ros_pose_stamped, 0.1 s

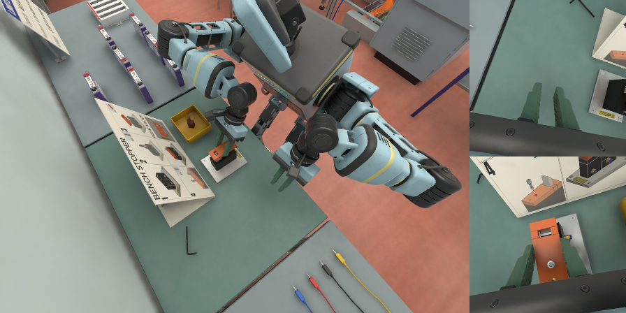R 471 52 121, 52 6 -85, -13 -98 -15, 39. L 449 284 191, 46 -2 -89, -2 -100 1, 20. Base. Camera 671 345 810, -28 -31 -91, -73 68 -1
right_pose: {position: {x: 0.4710, y: 0.0518, z: 0.1214}, orientation: {x: -0.959, y: 0.082, z: -0.266, w: 0.053}}
right_gripper: {position: 0.0389}
left_pose: {position: {x: 0.4488, y: 0.2842, z: 0.1908}, orientation: {x: 0.971, y: -0.010, z: 0.237, w: 0.006}}
left_gripper: {position: 0.0195}
base: {forward: 0.0000, left: 0.0000, turn_left: 0.000}

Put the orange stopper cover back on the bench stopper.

right_pose: {position: {x: 0.4714, y: 0.0539, z: 0.1195}, orientation: {x: -0.963, y: 0.069, z: -0.262, w: 0.005}}
right_gripper: {position: 0.0000}
left_pose: {position: {x: 0.4489, y: 0.2843, z: 0.1907}, orientation: {x: 0.971, y: -0.010, z: 0.237, w: 0.006}}
base: {forward: -0.0001, left: -0.0001, turn_left: 0.000}
